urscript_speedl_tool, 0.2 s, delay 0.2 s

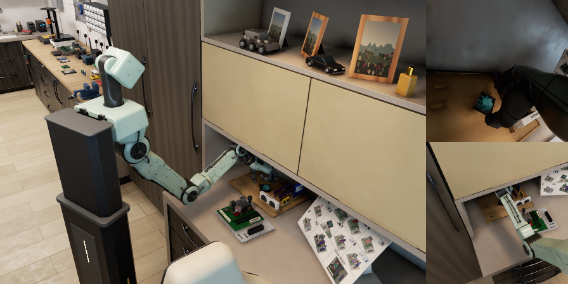R 277 1070 1570, 11 98 16, 99 -10 -8, 70, tips 19 12 148, 31 101 150, 8 101 150, -13 49 79. Base. Camera 1148, 0 47 88, 100 -1 0

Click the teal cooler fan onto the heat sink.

speedl(in_tool([0.004, 0.004, 0.042, 0.08, -0.04, 0.01]), a=5)
rq_move(100)
set_thumb([0.000, 0.000, 0.000])
set_index([0.000, 0.000, 0.000])
set_middle([0.000, 0.000, 0.000])
set_ring([0.000, 0.000, 0.000])
set_base([0.000, 0.000, 0.00])
